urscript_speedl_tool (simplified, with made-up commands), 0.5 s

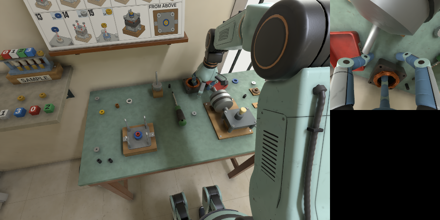R 175 536 515, -4 100 5, -98 -3 -19, 57, tips 0 -37 147, 32 19 147, -32 17 146. Base. Camera 571, 0 81 59, 100 0 0

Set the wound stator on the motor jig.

speedl(in_tool([-0.085, 0.003, -0.074, 0.00, 0.00, -0.04]), a=5)
rq_move(130)
set_thumb([0.000, -0.022, 0.000])
set_index([0.020, 0.010, 0.000])
set_middle([-0.026, 0.019, 0.003])
set_base([0.000, 0.000, 0.000])
